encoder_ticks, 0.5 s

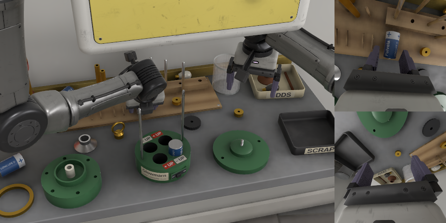R joints -21 23 -16 124 15 -96 54, 241 -239 130, 0 0 -100, 48 88 0, 94. L joints 4 13 -61 90 -21 -67 -111, 340 19 39, 54 0 -84, 0 -100 0, 50. Torso joints 584. Base. Camera -558 140 786, 74 -16 -65, -21 -98 0
1806,2308,1869,3457,2213,955,2662,94,2096,2193,1352,3074,1810,1291,783,50,584,0,0,2048

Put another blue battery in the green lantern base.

1806,2308,1869,3457,2213,955,2662,94,2097,2185,1348,3032,1799,1323,801,28,584,0,0,2048
